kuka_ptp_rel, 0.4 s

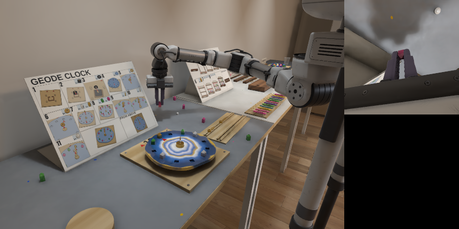R joints 22 94 -82 90 -87 98 -83, 754 211 89, 1 0 -100, -48 -88 0, 11. Torso joints 600. Base. Camera -14 777 426, 71 -59 -38, -64 -77 1

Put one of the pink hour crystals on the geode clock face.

PTP_REL {A1 -1.15, A2 0.31, A3 0.54, A4 13.41, A5 1.82, A6 -0.51, A7 10.09}
GRIP(0.0)
